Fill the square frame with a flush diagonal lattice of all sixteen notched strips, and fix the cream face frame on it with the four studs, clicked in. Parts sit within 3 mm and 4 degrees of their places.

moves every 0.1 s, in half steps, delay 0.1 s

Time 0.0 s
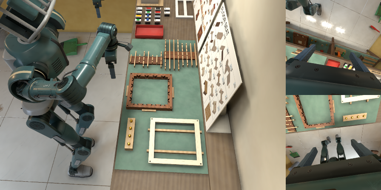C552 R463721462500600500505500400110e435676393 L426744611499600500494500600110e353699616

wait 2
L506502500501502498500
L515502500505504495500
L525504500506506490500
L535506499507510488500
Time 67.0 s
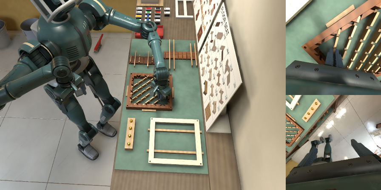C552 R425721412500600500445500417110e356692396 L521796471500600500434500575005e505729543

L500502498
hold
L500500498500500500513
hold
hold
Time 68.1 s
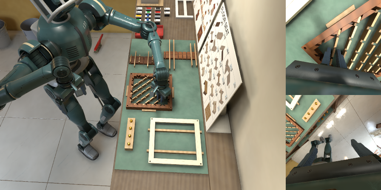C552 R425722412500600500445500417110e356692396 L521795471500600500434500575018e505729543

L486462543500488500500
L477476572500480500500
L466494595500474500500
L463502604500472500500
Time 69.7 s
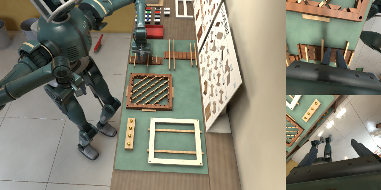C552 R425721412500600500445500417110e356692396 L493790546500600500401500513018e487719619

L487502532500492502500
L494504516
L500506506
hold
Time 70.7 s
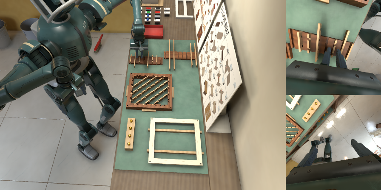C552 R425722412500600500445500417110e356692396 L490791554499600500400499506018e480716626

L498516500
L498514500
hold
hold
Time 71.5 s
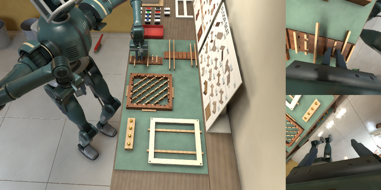C552 R425722412500600500445500417110e356692396 L490794554500600500400500505017e481717625

hold
hold
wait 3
L500490500
L500478498
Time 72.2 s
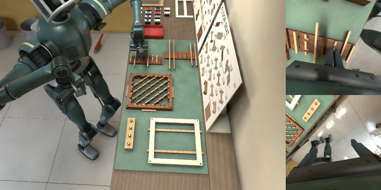C552 R425722412500600500445500417110e356692396 L490794554500600500400500505005e481717625

L500462492500504500500
L500454484500510500500
L497466464500520500500
L494488444500530500500
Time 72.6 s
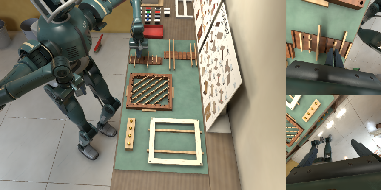C552 R425722412500600500445500417110e356692396 L490787552500600500400500509005e481716625

L493500434500534500500
L493500432500534500500e557518432
L493500432500536500500e554512429
L493500432500536500500
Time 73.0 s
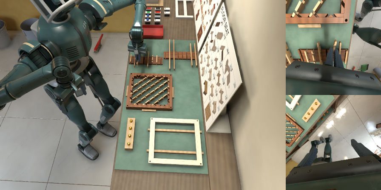C552 R425722412500600500445500417110e356692396 L489785539500600500405500532005e492721613

L493500432500536500500
L493500432500534500500
L493500434500534500500
L493500438500534498500
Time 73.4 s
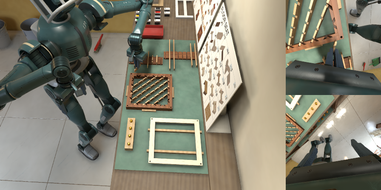C552 R425722412500600500445500417110e356692396 L487786525500600500417500556005e502723598

L494500446498528499500
L495502458498522500500
L497506472500514500500
L498508484500508500500
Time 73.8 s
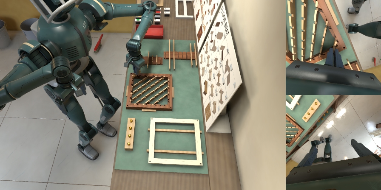C552 R425722412500600500445500417110e356692396 L486786513501600500431501572005e506725585

L500510492
L500508498
L500506500
hold
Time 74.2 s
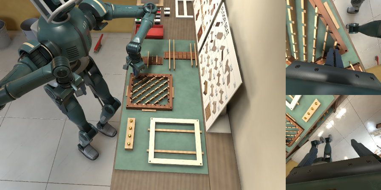C552 R425722412500600500445500417110e356692396 L486787511501600500433501575005e507726582

hold
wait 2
L500504502500502500500
L502508501
L502510501
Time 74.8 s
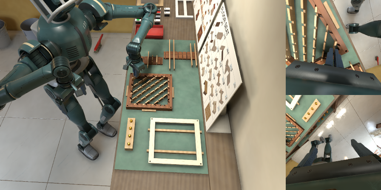C552 R425722412500600500445500417110e356692396 L486788511501600500434501575005e506727582

L500508500
L499506502
L497506503
hold
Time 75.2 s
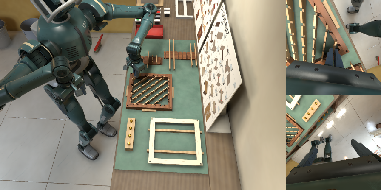C552 R424721412500600500445500417110e356692396 L486789511501600499434501575005e506727583

L495506505
L497508503
hold
L501504498
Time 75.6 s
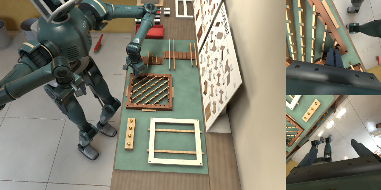C552 R425722412500600500445500417110e356692396 L486790511501600500434501575005e506727583

hold
hold
hold
hold
L500504500
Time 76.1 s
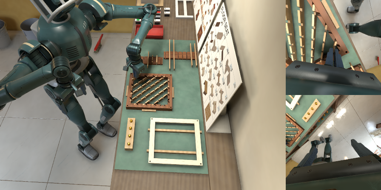C552 R425721412500600500445500417110e356692396 L486790511501600500434501575005e506728583

L500506500
L500508500
L500508500
L500508500
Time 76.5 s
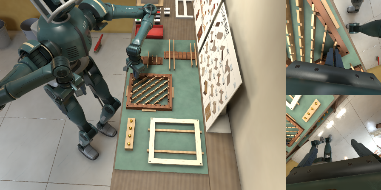C552 R425722412500600500445500417110e356692396 L486791511501600500434501575005e506728583

L500506500
hold
hold
hold
L500500500500500502510
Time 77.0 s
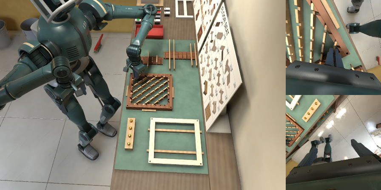C552 R425722412500600500445500417110e356692396 L486793511501600500434501575005e506729583

L500500500500500502509
L500500500500500500500
hold
hold
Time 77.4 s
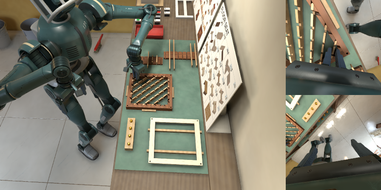C552 R425722412500600500445500417110e356692396 L486793511500600500434500575014e506729583

hold
L500490500500500500504
L503480503500498500500
L514478521500488500500
L525486541500478500500
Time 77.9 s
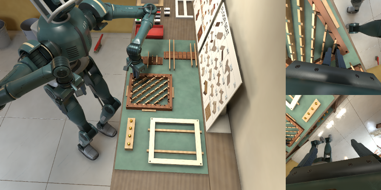C552 R425722412500600500445500417110e356692396 L486790512501600500433500574014e506728583

L535494557500470500500
L539500564500464500500
L542504568500462500500
L542504570500462500500
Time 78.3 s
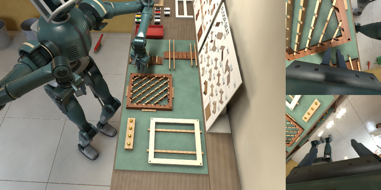C552 R425722412500600500445500417110e356692396 L494789524501600500417501556018e502725596

L542502570500462500500
L545502571502462500500
L542504570502462500500
L540504566500464500500
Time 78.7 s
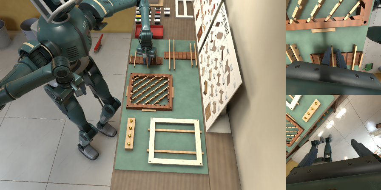C552 R425722412500600500445500417110e356692396 L503789540500600500405500531018e494722611

L535502557500470500500
L528500546500476500500
L520500532500482500500
L514502521500488500500
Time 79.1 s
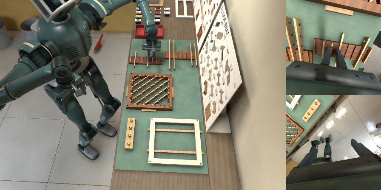C552 R425722412500600500445500417110e356692396 L510790551500600500400500510018e487719620

L507504511500494500500
L503506503
L500506498
hold
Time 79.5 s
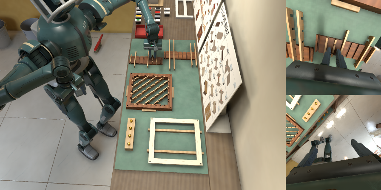C552 R425722412500600500445500417110e356692396 L511791553500600500400500506018e485718621

hold
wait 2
L500508500
L498514500
L498516500
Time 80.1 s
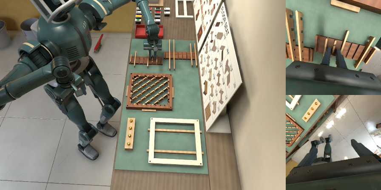C552 R425722412500600500445500417110e356692396 L511791553500600500400500506018e486719621

L500512500
L500508500
hold
hold
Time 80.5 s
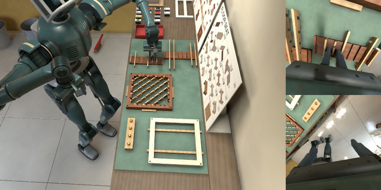C552 R425722412500600500445500417110e356692396 L511794553500600500400500506018e486719621

L500500500502500500482
hold
hold
hold
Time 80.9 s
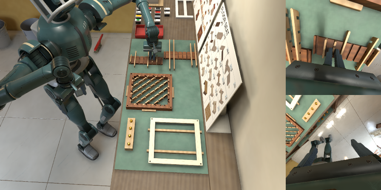C552 R425722412500600500445500417110e356692396 L511794553500600501400500506006e486719620

hold
hold
L500490500
L500478498
L502460491
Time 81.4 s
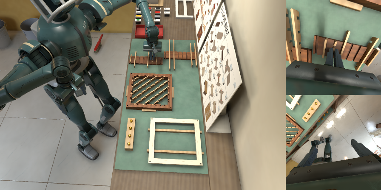C552 R425722412500600500445500417110e356692396 L511794553500600501400500506005e486719620

L505450478500506502500
L511466446500514502500e538500462
L515488414500522500500
L518500399500526500500
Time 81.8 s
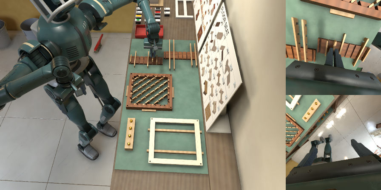C552 R424721412500600500445500417110e356692396 L512785547500600500401500511005e489719617

L517502397500526500500
L517500397500526498500
L517500397500526498500
L519500394498526500500
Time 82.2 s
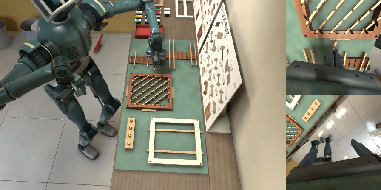C552 R425721412500600500445500417110e356692396 L516785525500600501405500530005e502722598

L519500396498526500500
L517498397500528498500
L517498397500528498500
L517500397500526500500
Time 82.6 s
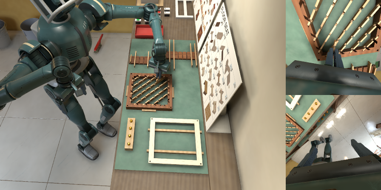C552 R425721412500600500445500417110e356692396 L520785502500600501412500548005e508724576

L518500399498526500500
L518500399498526499500
L517500405498524499500
L514500418500520498500
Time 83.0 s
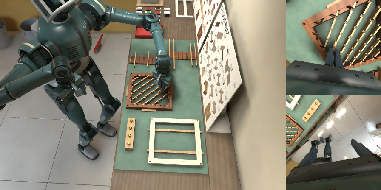C552 R425722412500600500445500417110e356692396 L524785480500600501424499565005e508725553

L512500433500516498500
L510506456500512498500
L506510476498508500500
L502510491
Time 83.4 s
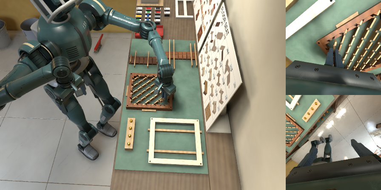C552 R425722412500600500445500417110e356692396 L526785467501600501432500573005e503725537

L500508498
hold
L500504500
L502502500
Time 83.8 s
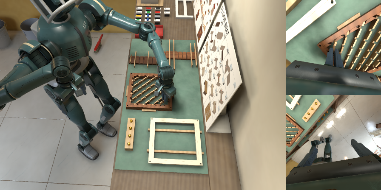C552 R425722412500600500445500417110e356692396 L526787465501600500434500575005e503726536

hold
hold
hold
L500504502501500498500
L501510504
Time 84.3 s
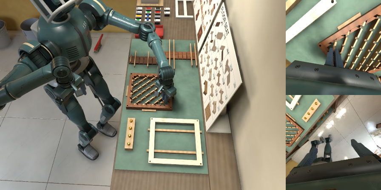C552 R425722412500600500445500417110e356692396 L527787465501600500434500575005e503726535

L500512502
L502508500
L501504498
L501502498
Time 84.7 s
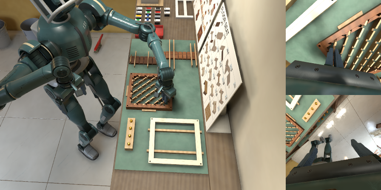C552 R425722412500600500445500417110e356692396 L527789465502600501433500575005e503726535

L503502497
hold
L502502500
L500504500
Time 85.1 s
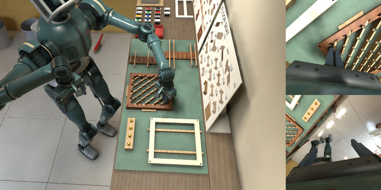C552 R424721412500600500445500417110e356692396 L527790465501600501434500575005e502727534

hold
hold
hold
L500502500
L500504500
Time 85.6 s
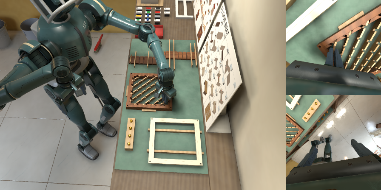C552 R425722412500600500445500417110e356692396 L527790465502600501434500575005e502727535

L500508500
L500508500
L500508500
L500508500
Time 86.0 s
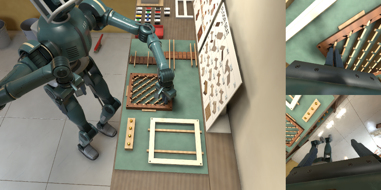C552 R425722412500600500445500417110e356692396 L527791465502600501434500575005e502727535

L500506500
hold
L500500500
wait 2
L500500500500500500510
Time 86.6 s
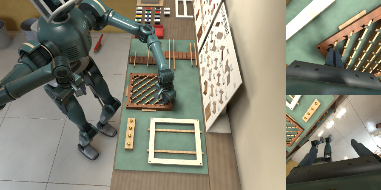C552 R425722412500600500445500417110e356692396 L527792465502600501434500575005e502728534

L500500500500500500509
hold
hold
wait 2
L500490500500500500504
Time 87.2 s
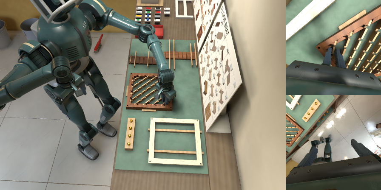C552 R425722412500600500445500417110e356692396 L527792465502600501434500575014e502728534

L501480506500498500500
L504480532500492500500
L508488564500486500500
L512496590500480500500
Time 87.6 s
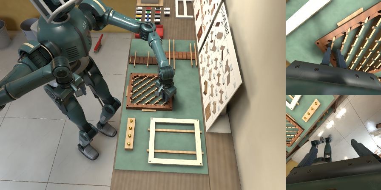C552 R424722412500600500445500417110e356692396 L528789469502600501431500572018e504727538

L516500603500478500500
L515502610500476500500
L513502608498476500500
L513502608500476502500
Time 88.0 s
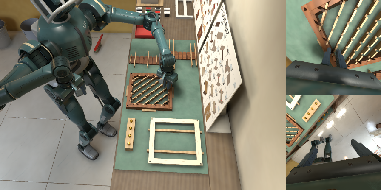C552 R425722412500600500445500417110e356692396 L531789491502600501420501560018e508726560

L515500610500474502500e493488601
L515500610500474502500
L515502610500476500500
L513504610500476500500
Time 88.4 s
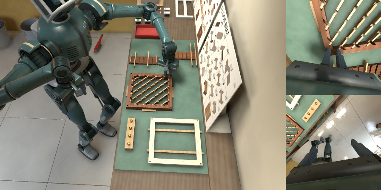C552 R425722412500600500445500417110e356692396 L534789515501600500410501543018e507724581

L513502610500476502500
L513500610500476502500
L515500610500476500500
L515502608500476500500
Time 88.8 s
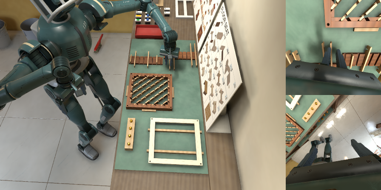C552 R425722412500600500445500417110e356692396 L536789539501600500404501527018e500723600

L513502602500478502500
L512502588500480502500
L509502570500484500500
L506500550500488500500
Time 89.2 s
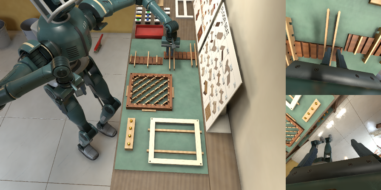C552 R425722412500600500445500417110e356692396 L539790559500600500401500511018e492720614

L504500534500492500500
L502504516
L501506506
L500506500
